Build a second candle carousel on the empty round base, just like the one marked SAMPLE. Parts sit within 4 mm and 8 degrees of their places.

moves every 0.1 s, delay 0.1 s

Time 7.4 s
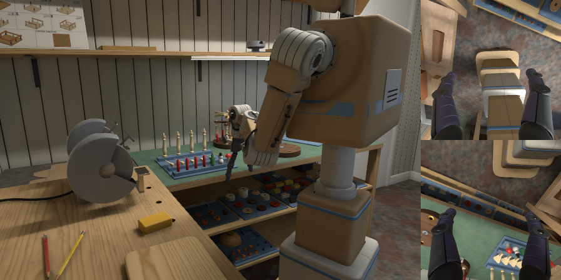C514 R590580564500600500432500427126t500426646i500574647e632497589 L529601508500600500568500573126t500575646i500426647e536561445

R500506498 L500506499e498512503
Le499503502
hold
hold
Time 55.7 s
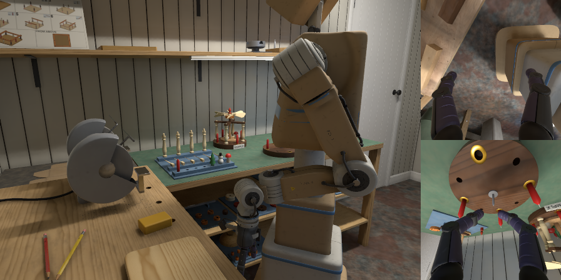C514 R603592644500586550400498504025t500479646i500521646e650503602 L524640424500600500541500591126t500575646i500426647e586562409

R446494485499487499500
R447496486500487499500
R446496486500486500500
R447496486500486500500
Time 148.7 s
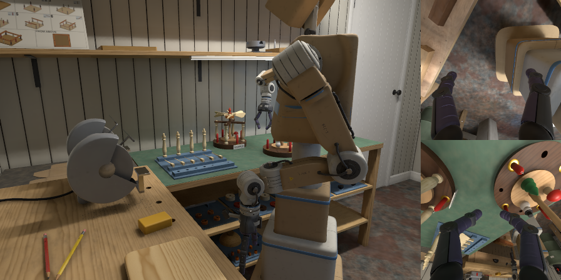C514 R576586665484596475581498442033t500475646i500525647e603500633 L528640440500600500540500592126t500575646i500426647e590562426

R451499473497522504500
R452501474497523505500
R450502474497523506500
R450503476497523506500
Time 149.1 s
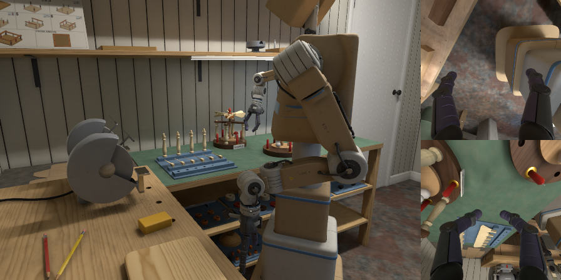C514 R555587655471593479559500419033t500475646i500525647e611502633 L528640440500600500540500592126t500575646i500426647e590562427

R449503477497523506500
R448504479497522506500
R448506481498521506500
R447508483498520506500
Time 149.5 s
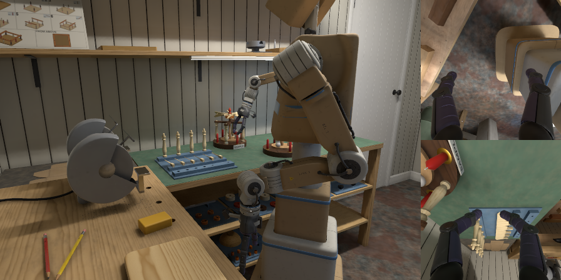C514 R534589648459590486532500405033t500475646i500525647e607506633 L528640440500600500540500592126t500575646i500426647e590562426

R447508486499519506500
R449507490500517505500
R449505493500515504500
R458504497500510503500
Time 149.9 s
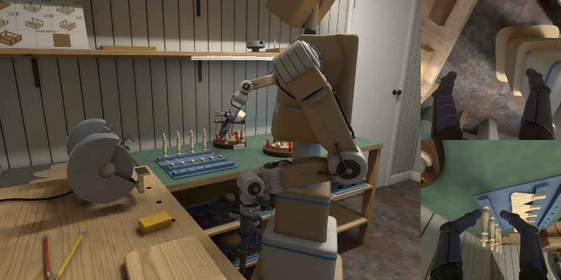C514 R512592644451587495508499400033t500475646i500525647e595511630 L528640440500600500540500592126t500575646i500426647e590562426

R469501501501505502500
R482499502
R493498501
hold
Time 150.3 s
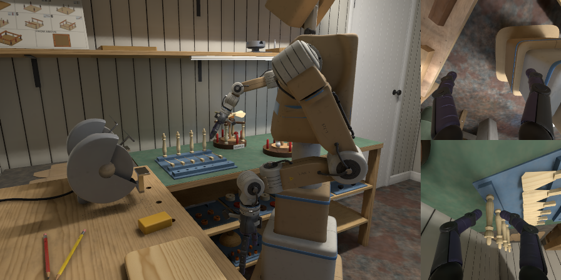C514 R503593645450587498504500400033t500475646i500525647e586513628 L528640440500600500540500592126t500575646i500426647e590562426

hold
hold
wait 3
R495500499
R490502499
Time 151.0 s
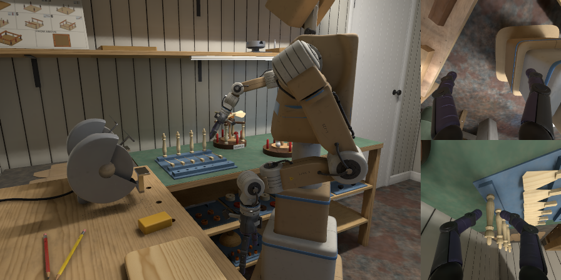C514 R502593645450586498504500400033t500475646i500525647e585513627 L528640440500600500540500592126t500575646i500426647e590562426

R484504498
R481505498
R483505498
R488503498
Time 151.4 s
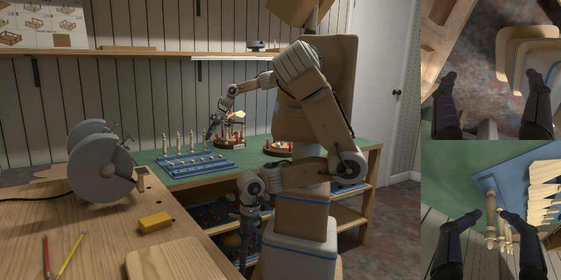C514 R495596645450587498504500400033t500475646i500525647e576515623 L528640440500600500540500592126t500575646i500426647e590562426

R494501498
R498499499
hold
hold
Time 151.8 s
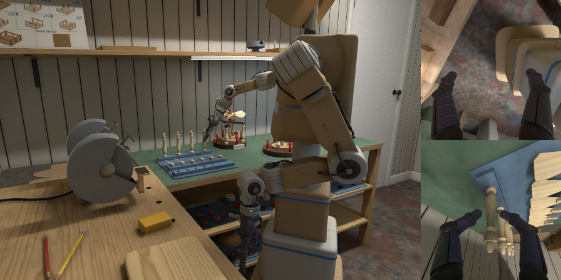C514 R493596645450586498504500400033t500475646i500525647e573515621 L528640440500600500540500592126t500575646i500426647e590562426

hold
Rt500505500i500494500
hold
Rt500505500i500494500
Rt500505500i500494500
Rt500505500i500494500
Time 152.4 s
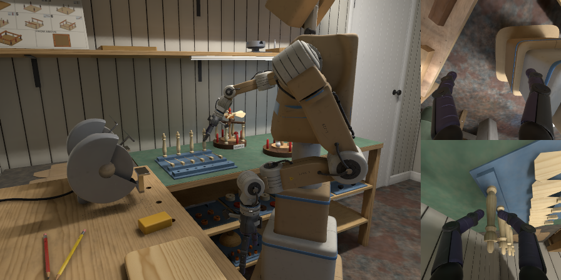C514 R493596645450586498504500400022t500480646i500519647e574515621 L528640440500600500540500592126t500575646i500426647e590562426

Rt500505500i500494500
Rt500505500i500494500
Rt500502499i500495498
Rt500507497i500489495
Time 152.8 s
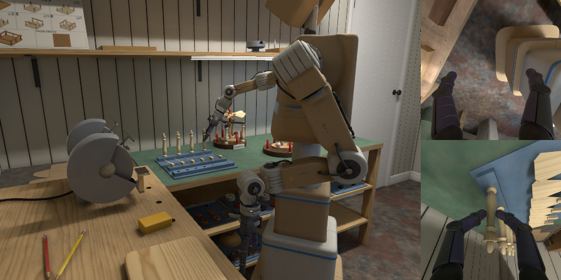C514 R493596645450586498504500400014t500484647i500515648e574515621 L528640440500600500540500592126t500575646i500426647e590562426

Rt500511495i500482492
Rt500512495i500482492
Rt500513495
hold
